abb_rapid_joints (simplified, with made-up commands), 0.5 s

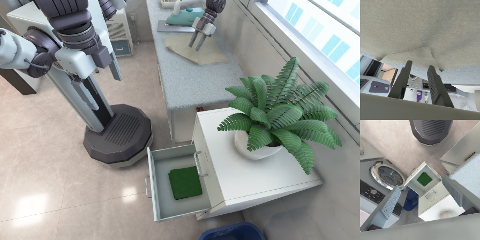R joints -20 146 51 107 -84 53 146, 405 -255 630, 0 0 -100, 0 100 0, 104. L joints 121 42 -139 73 -68 67 3, 498 302 435, -26 -56 -79, 91 -43 0, 37. Torso joints 538. Camera 694 -490 962, -17 53 -83, 94 34 2
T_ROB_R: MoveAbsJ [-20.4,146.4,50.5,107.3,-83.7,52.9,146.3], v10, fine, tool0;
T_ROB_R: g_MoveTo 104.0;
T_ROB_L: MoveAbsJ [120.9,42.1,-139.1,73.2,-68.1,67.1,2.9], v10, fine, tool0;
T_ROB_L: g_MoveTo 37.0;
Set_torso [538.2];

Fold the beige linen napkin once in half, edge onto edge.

T_ROB_R: MoveAbsJ [-20.5,146.4,50.6,107.4,-83.7,52.8,146.3], v10, fine, tool0;
T_ROB_L: MoveAbsJ [117.4,42.7,-137.6,73.4,-67.1,64.5,1.2], v60, fine, tool0;
T_ROB_L: g_MoveTo 32.3;
